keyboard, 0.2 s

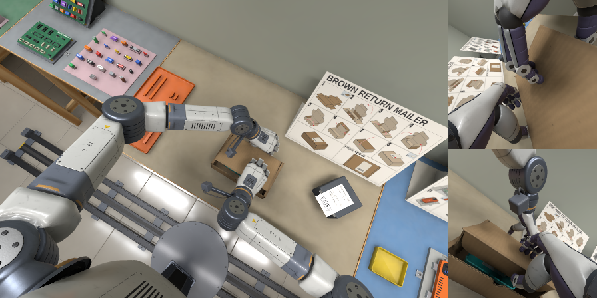R 108 744 152, 17 95 27, 50 -32 80, 50, tips 15 15 124, 21 79 126, 4 81 125, -12 78 122, -27 80 109. L 164 791 261, 9 98 19, -89 -1 45, 47, tips 15 -16 124, 21 -77 125, 4 -77 126, -12 -78 122, -28 -80 109. Base. Camera 1645, 2 95 31, 100 -2 0

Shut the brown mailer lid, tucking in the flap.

R> f1 x15 thumb 0 -2 0 index 0 -4 0 middle 0 -2 -1 ring 0 -4 0 little 0 -3 0 L> thumb 1 0 0
